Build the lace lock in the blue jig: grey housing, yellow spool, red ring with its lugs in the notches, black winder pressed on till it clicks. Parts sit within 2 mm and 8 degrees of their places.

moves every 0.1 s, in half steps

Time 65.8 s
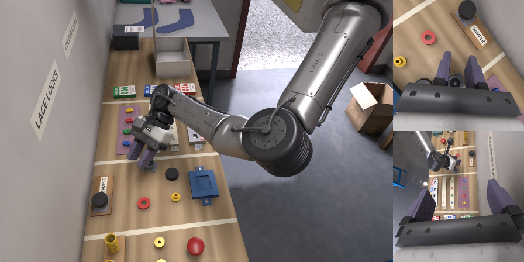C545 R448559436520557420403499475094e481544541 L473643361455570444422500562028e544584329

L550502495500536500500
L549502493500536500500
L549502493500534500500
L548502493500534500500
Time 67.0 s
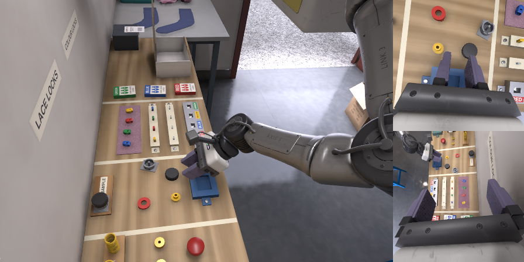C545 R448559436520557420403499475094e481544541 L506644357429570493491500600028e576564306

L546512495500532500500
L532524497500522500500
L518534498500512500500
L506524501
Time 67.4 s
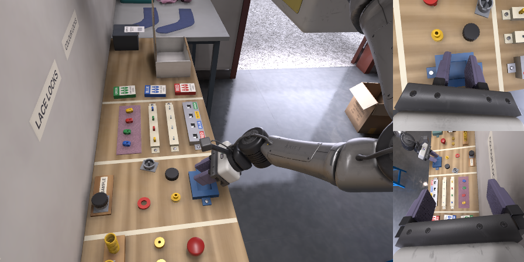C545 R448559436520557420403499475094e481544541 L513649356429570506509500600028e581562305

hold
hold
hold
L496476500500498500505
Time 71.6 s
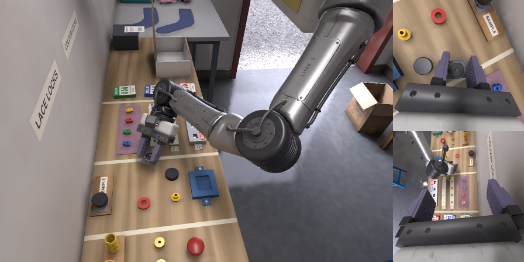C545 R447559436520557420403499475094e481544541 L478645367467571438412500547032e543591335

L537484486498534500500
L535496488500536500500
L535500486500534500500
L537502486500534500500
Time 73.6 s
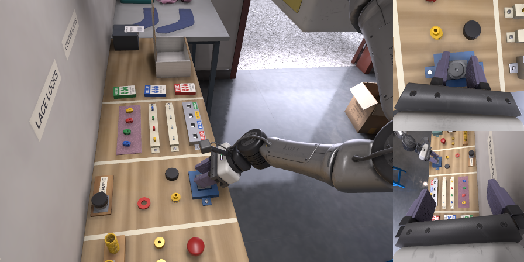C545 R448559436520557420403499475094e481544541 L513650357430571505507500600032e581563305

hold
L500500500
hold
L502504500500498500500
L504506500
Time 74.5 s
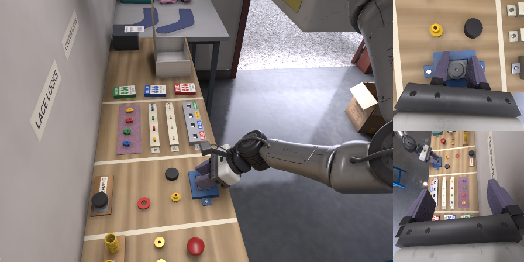C545 R448559436520557420403499475094e481544541 L514651357430571504506500600032e581564305

hold
L500502500
hold
hold
L500500500500500500511
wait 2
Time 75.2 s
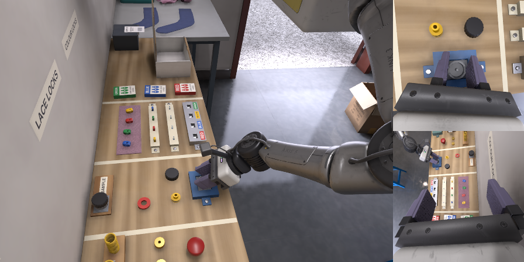C545 R448559436520557420403499475094e481544541 L514652357430571504506500600032e581564306

hold
hold
hold
L500486500500498500500
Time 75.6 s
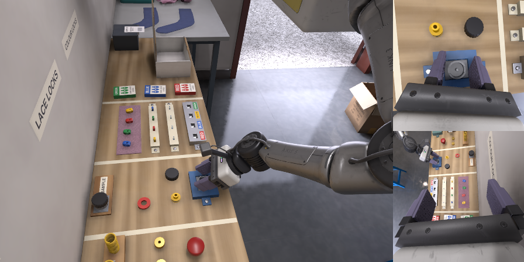C545 R448559436520557420403499475094e481544541 L514652357430571504506500600043e581564306

L498458498
L489450491500490500500
L478462480500474500500
L467480477500466500497
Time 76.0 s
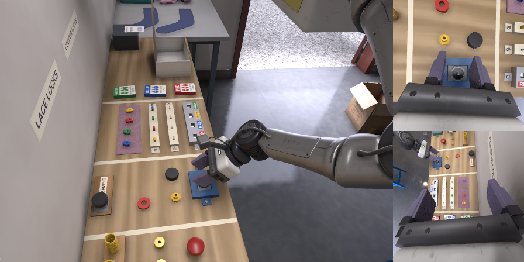C545 R448559436520557420403499475094e481544541 L510643354430571495492500600043e581561304

L465494478500464498500
L465504474500462498500
L465508472500462500500e465520512
L465512474500466500500
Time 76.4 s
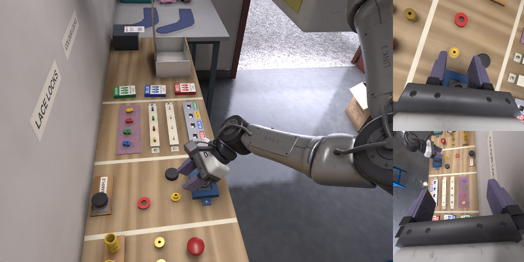C545 R448559436520557420403499475094e481544541 L502644348434571476465500594040e575564306

L467516477500474500500
L478514484500484500500
L491508493
L500502498500498498500
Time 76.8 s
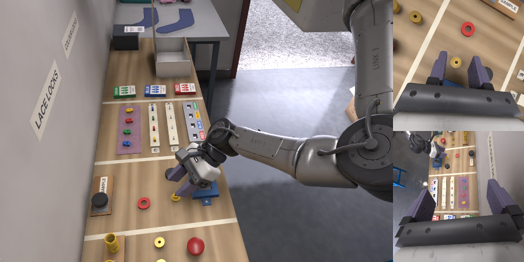C545 R448559436520557420403499475094e481544541 L498646345437572469456500590040e571568308

hold
hold
L487514495500500500492
L477528490500500500485
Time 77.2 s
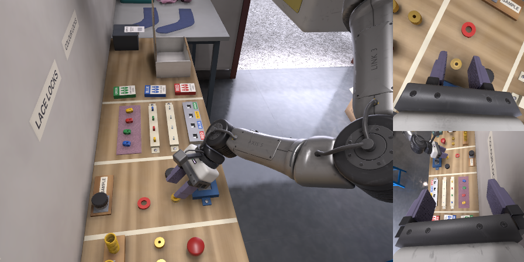C545 R448559436520557420403499475094e481544541 L497648344438572469455500589040e570568309

L481530492
L494526497
hold
L502504500
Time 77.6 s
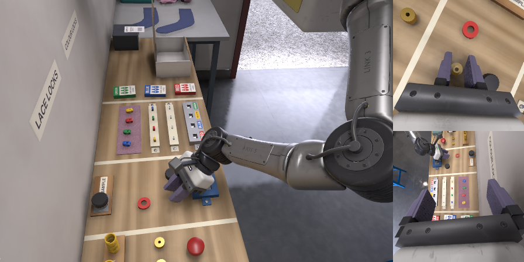C545 R448559436520557420403499475094e481544541 L495653344438572469455500590025e568571310

hold
L500500500500500500485
L500500500
hold
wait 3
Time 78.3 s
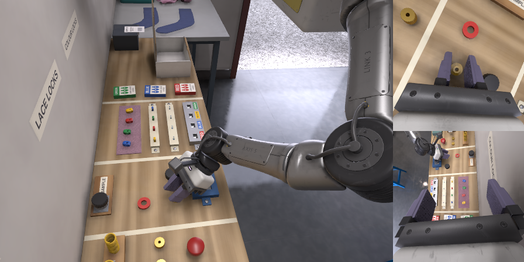C545 R448559436520557420403499475094e481544541 L495653344438572469455500590022e568571310

hold
hold
hold
hold
L500488500500500500497
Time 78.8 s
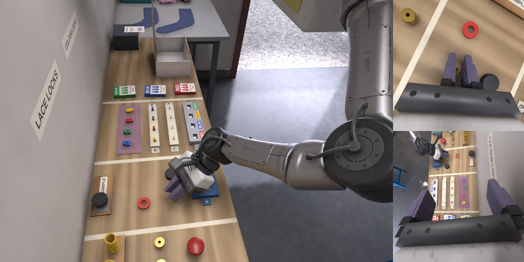C545 R448559436520557420403499475094e481544541 L495653344438572469455500590013e568571310

L500464500500500500497
L513446507500500500497
L538444520500496500497
L562460535500494500497
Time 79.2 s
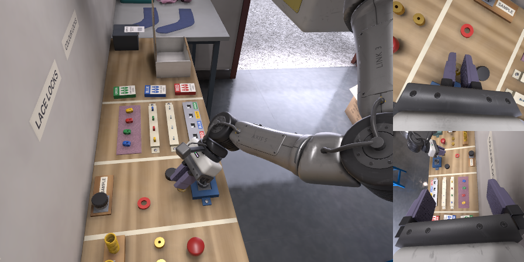C545 R448559435520557420403499475094e481544541 L501642347438572468454500589013e572566308

L577486546500492500497
L569508543500492500497
L547524529500496500497
L524524516500498500497
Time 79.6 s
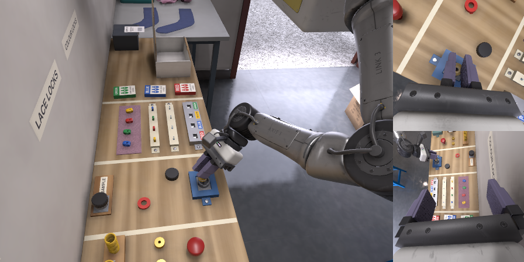C545 R448559436520557420403499475094e481544541 L513644354440572465450500587013e575569308

L511512505500498500497
L502502502500500500506
hold
hold
L500502500
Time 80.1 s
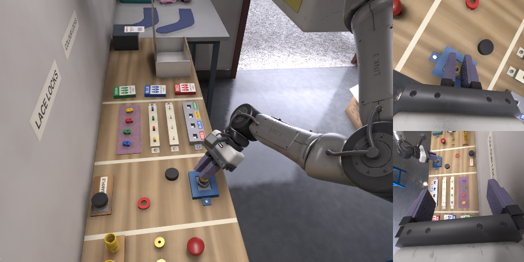C545 R448559436520557420403499475094e481544541 L514644355440572465450500587013e575571309

L500504500
L500506500
L500508500
L500510500
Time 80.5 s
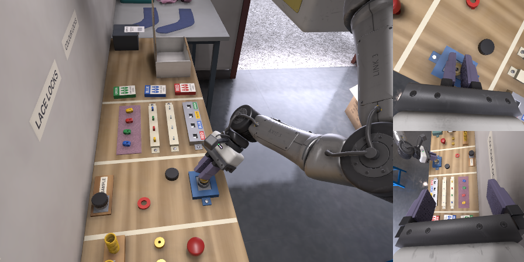C545 R448559436520557420403499475094e481544541 L514646355440572465450500587013e575571309

L500510500
L500508500
L500508500e492500501
L500510500
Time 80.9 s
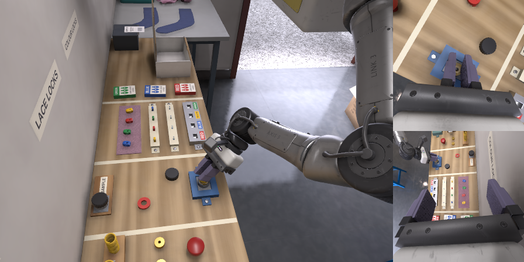C545 R448559436520557420403499475094e481544541 L514648355440572465450500587013e574572310

L498508498
L500508500
L500508500
L500508500
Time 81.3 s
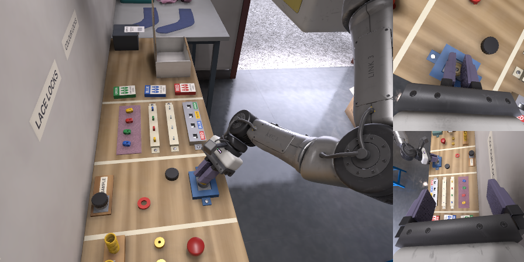C545 R448559436520557420403499475094e481544541 L514650355440572465450500587013e574573310

hold
hold
L500500502500500500511
hold
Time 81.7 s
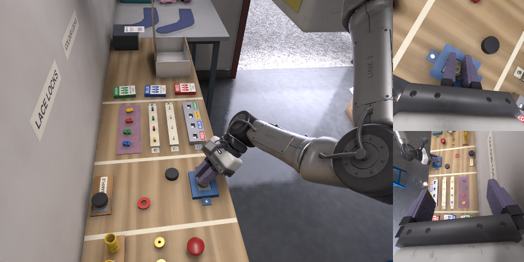C545 R448559436520557420403499475094e481544541 L514650355440572465450500587013e574573310

L500500500
hold
hold
hold
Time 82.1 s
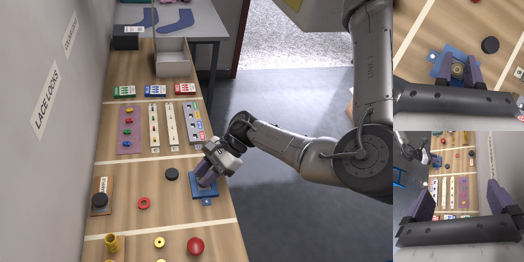C545 R448559436520557420403499475094e481544541 L514650355440572465450500587024e574573310

L498496500500500500507
L494474497500502500500
L483454492500508500507
L456462481500520502500
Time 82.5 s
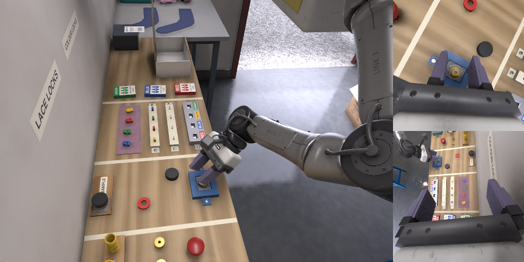C545 R448559436520557420403499475094e481544541 L511644354438572468454500589038e574570309

L429482472500532502507
L416496467500536502500
L414502467500538502507
L414508465498536502500
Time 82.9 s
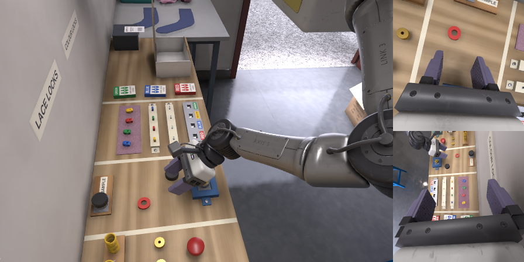C545 R448559436520557420403499475094e481544541 L493643346431571486480500598052e572564306

L414512463498534502507
L426518470500526500500
L445518478500516500500
L473512489
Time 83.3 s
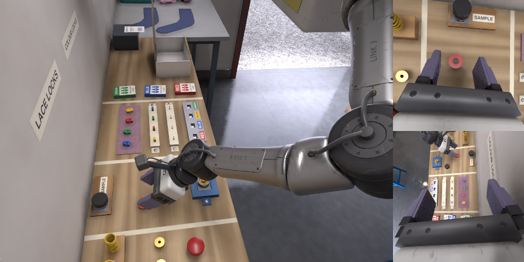C545 R448559436520557420403499475094e481544541 L478647340429570497496500600059e566563308

hold
L502502500500500500500
hold
hold
